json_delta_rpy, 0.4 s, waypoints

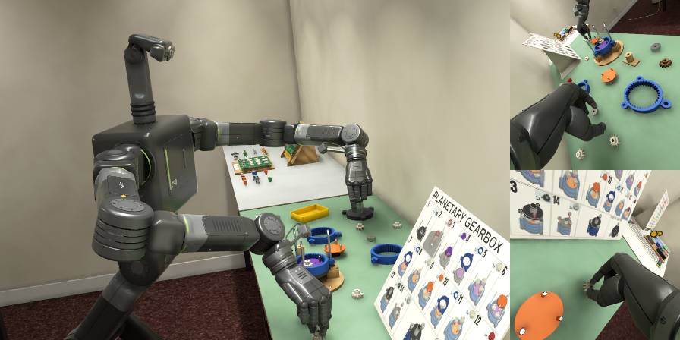R 487 -354 35, 4 -3 -100, 83 -55 5, 3, tips 15 32 125, 16 55 126, 7 45 65, -10 42 58, -22 41 53. L 523 235 89, -2 -6 -100, -9 99 -6, 20, tips 15 -23 124, 15 -71 125, 6 -43 74, -10 -40 66, -21 -39 59. Base. Camera 669 -1317 628, -26 93 -24, 96 24 -12

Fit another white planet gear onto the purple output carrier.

{"right": {"position": {"x": 0.1, "y": 0.2, "z": -0.1}, "grip": 0.00, "thumb": {"thumb_x": 1.1, "thumb_y": 8.6, "thumb_z": -2.1}, "index": {"index_x": 1.3, "index_y": -8.9, "index_z": -2.9}, "middle": {"middle_x": 0.0, "middle_y": 0.1, "middle_z": 0.0}, "ring": {"ring_x": -0.1, "ring_y": 0.1, "ring_z": -0.2}, "little": {"little_x": 0.5, "little_y": -0.5, "little_z": 0.3}}, "left": {"position": {"x": 11.7, "y": 41.9, "z": -39.8}, "rotation": {"roll": 0.2, "pitch": -1.1, "yaw": -6.8}, "thumb": {"thumb_x": 0.0, "thumb_y": -0.1, "thumb_z": 0.0}, "index": {"index_x": -0.1, "index_y": 0.5, "index_z": -0.1}, "middle": {"middle_x": 0.0, "middle_y": 0.0, "middle_z": 0.1}, "ring": {"ring_x": -0.1, "ring_y": -0.2, "ring_z": -0.7}, "little": {"little_x": 0.2, "little_y": 0.0, "little_z": 0.0}}, "base": {"forward": -0.1, "left": -0.1, "turn_left": 0.0}}
